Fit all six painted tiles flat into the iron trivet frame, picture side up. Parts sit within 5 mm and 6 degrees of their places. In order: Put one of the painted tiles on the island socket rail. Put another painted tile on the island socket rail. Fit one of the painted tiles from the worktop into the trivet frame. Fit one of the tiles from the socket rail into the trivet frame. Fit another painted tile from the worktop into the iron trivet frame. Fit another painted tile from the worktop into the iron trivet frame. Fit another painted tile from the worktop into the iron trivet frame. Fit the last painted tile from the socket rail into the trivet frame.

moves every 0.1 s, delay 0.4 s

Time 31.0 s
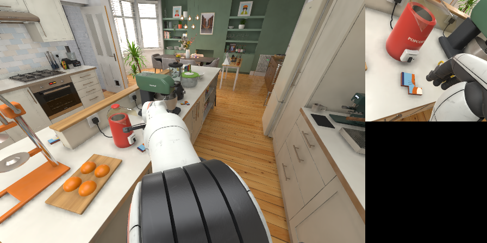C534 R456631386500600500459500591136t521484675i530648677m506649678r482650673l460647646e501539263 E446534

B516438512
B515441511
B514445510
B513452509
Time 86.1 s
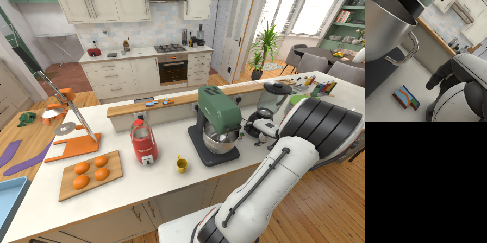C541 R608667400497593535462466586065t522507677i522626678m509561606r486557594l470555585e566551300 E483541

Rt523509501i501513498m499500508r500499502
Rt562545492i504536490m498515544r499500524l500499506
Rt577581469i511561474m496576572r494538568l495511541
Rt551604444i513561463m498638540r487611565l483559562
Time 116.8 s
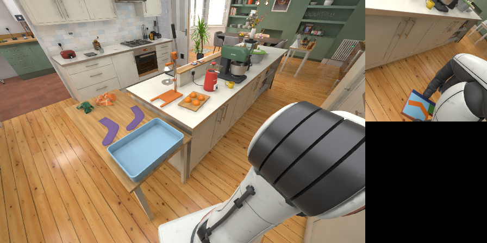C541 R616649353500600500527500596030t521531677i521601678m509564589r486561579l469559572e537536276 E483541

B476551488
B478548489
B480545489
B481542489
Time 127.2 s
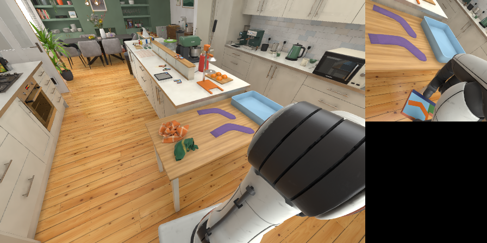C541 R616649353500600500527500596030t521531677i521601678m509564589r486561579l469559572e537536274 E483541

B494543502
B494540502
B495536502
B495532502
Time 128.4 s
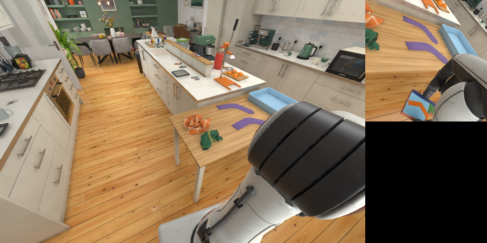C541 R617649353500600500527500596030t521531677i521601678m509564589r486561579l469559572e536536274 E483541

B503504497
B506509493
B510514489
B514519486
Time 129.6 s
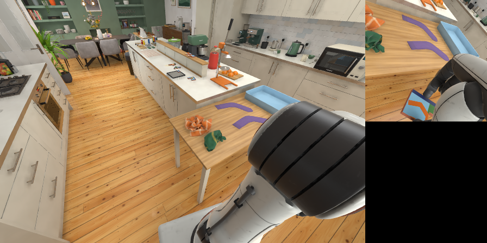C541 R616649353499600500527500596030t521531677i521601678m509564589r486561579l469559572e536536272 E483541

B539552460
B541554458
B542555457
B543556455
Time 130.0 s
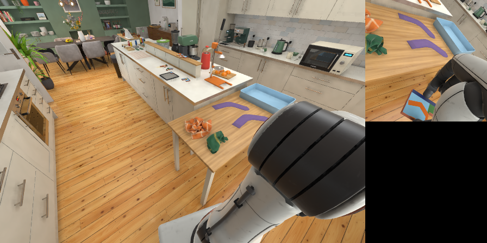C541 R616649353499600500527500596030t521531677i521601678m509564589r486561579l469559572e537536272 E483541

B544558455
B544558455
B545559454
B545559454
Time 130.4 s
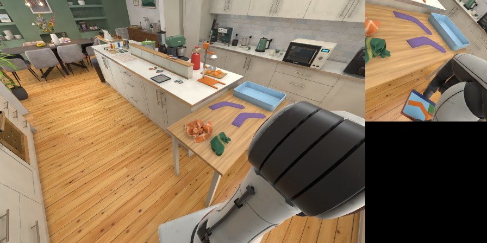C541 R616649353499600500527500596030t521531677i521601678m509564589r486561579l469559572e538536272 E483541

B543557455
B544557455
B543556456
B540554459
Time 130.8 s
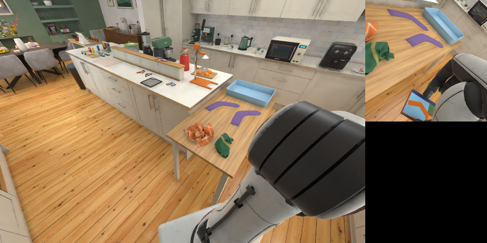C541 R617649353500600500527500596030t521531677i521601678m509564589r486561579l469559572e538536272 E483541

B539553459
B538551460
B536547463
B533544466
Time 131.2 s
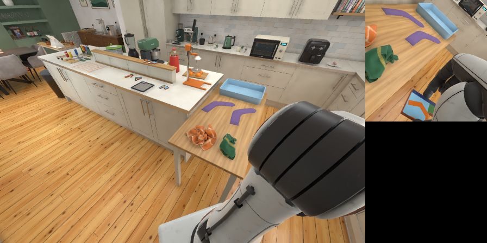C541 R617649353500600500527500596030t521531677i521601678m509564589r486561579l469559572e538536272 E483541

B530541469
B527537471
B525533474
B522530477
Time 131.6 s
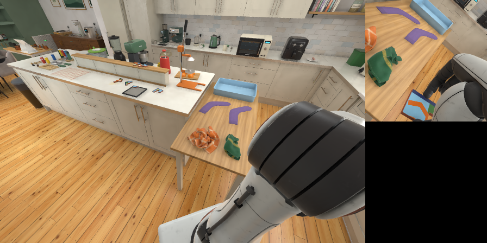C541 R617649353500600500527500596030t521531677i521601678m509564589r486561579l469559572e537536272 E483541

B519526480
B515521484
B511516488
B508512491
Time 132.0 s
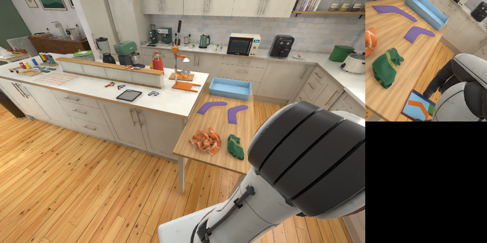C541 R616649353500600500527500596030t521531677i521601678m509564589r486561579l469559572e536536272 E483541

B505507495
hold
B502502499
B504505498
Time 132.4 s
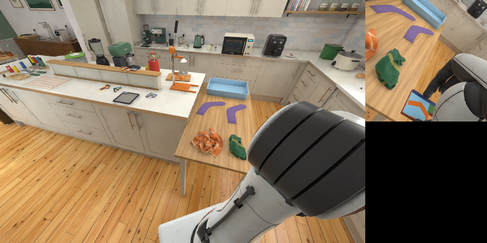C541 R617649353500600500527500596030t521531677i521601678m509564589r486561579l469559572e535536273 E483541

B507509497
B509513495
B512517494
B514520493
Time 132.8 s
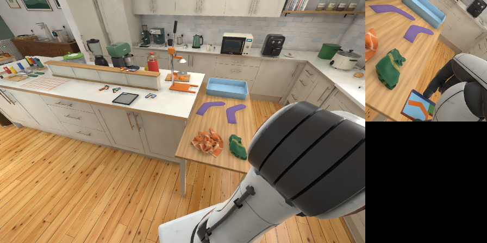C541 R616649353500600500527500596030t521531677i521601678m509564589r486561579l469559572e534536273 E483541

B516523492
B519526491
B521529490
B524532488
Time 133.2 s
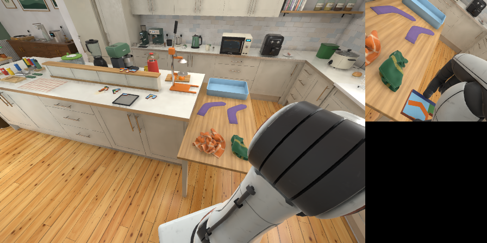C541 R616649353499600500527500596030t521531677i521601678m509564589r486561579l469559572e536536273 E483541

B525535487
B528538487
B530541486
B531543485
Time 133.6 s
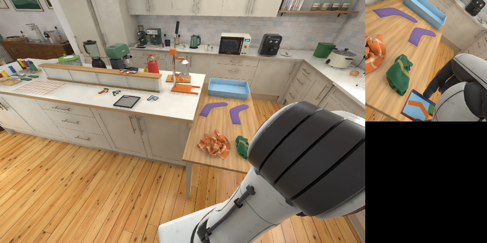C541 R616649353499600500527500596030t521531677i521601678m509564589r486561579l469559572e536536272 E483541

B533546483
B535547483
B537550482
B538551482
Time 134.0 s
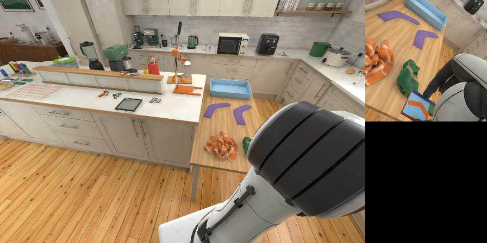C541 R616649353499600500527500596030t521531677i521601678m509564589r486561579l469559572e537536272 E483541

B539553481
B541556480
B541556480
B543558479
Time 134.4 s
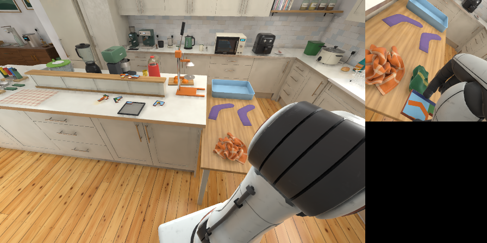C541 R616649353500600500527500596030t521531677i521601678m509564589r486561579l469559572e538536272 E483541

B543558480
B543559479
B544560478
B545560478
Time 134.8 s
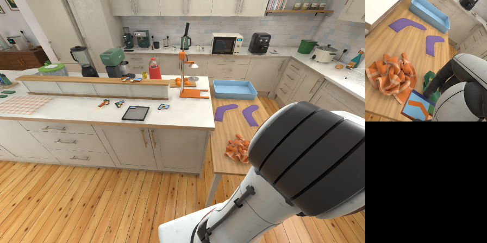C541 R616649353499600500527500596030t521531677i521601678m509564589r486561579l469559572e538536272 E483541

B545561479
B544560479
B544560479
B545560478
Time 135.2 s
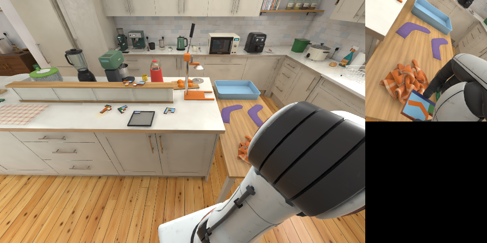C541 R616649353499600500527500596030t521531677i521601678m509564589r486561579l469559572e538536272 E483541

B545560478
B544559479
B542558480
B542557480
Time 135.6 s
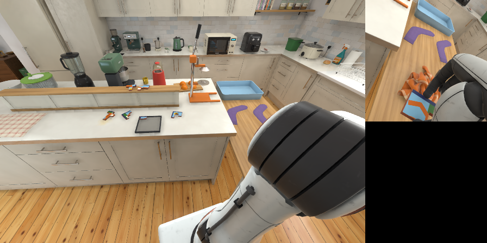C541 R616649353500600500527500596030t521531677i521601678m509564589r486561579l469559572e538536272 E483541

B540554480
B540553481
B538551482
B537550482
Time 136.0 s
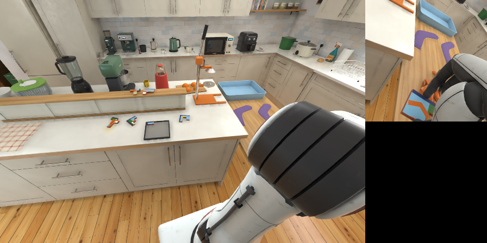C541 R616649353500600500527500596030t521531677i521601678m509564589r486561579l469559572e538536272 E483541

B535548482
B534546483
B531543485
B530541486
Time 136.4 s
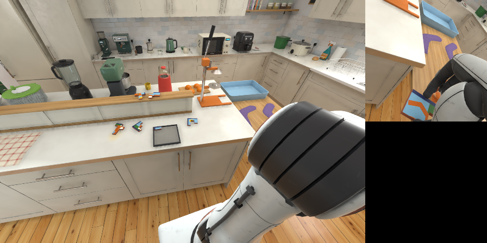C541 R616649353500600500527500596030t521531677i521601678m509564589r486561579l469559572e538536272 E483541

B528538487
B526535487
B523533488
B521530490
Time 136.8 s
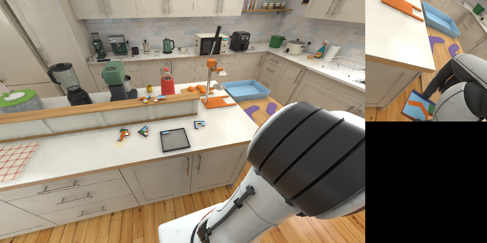C541 R616649353500600500527500596030t521531677i521601678m509564589r486561579l469559572e537536272 E483541

B519527491
B517523491
B514519493
B512516494
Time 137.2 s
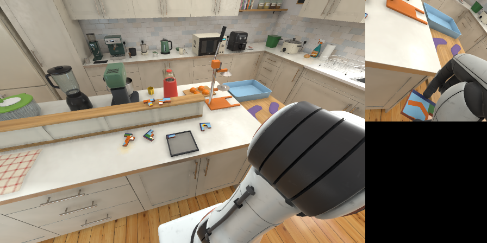C541 R616649353500600500527500596030t521531677i521601678m509564589r486561579l469559572e537536272 E483541

B509513495
B507510497
B504506498
hold
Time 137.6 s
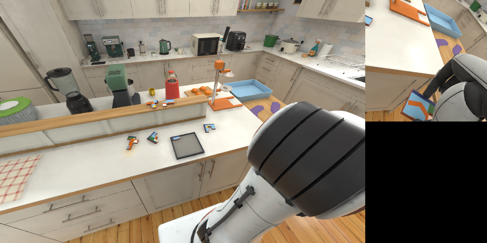C541 R616649353500600500527500596030t521531677i521601678m509564589r486561579l469559572e536536273 E483541

hold
hold
hold
hold
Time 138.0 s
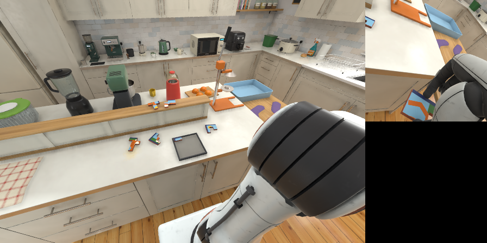C541 R617649353500600500527500596030t521531677i521601678m509564589r486561579l469559572e535536273 E483541

R491501506500503500500
R481504514500506500500
R470506522500510500500
R465507526500512500500
R467506524501511500500
